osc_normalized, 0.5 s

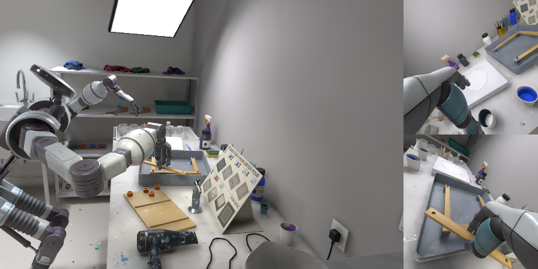R 714 -202 915, 0 0 -100, 65 76 0, 18, tips 22 39 153, 30 77 154, 6 77 154. L 564 463 1046, 0 1 -100, -99 17 0, 119, tips 21 14 152, 30 -130 154, 6 -130 154. Base. Camera 422 -1787 1560, 29 92 -27, 96 -28 8

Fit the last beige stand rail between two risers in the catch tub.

[0.279, 0.676, 0.043, 0.002, -0.003, 0.327, 0.96, 0.000, 0.000, 0.000, 0.000, 0.000, 0.000, 0.000, 0.000, 0.000, 0.000, 0.000, 0.000, 0.000, 0.000, 0.000, -1.00, 0.000, 0.000, 0.000, 0.000, 0.000, 0.000, 0.000, 0.000, 0.000, 0.000, 0.000, 0.000]
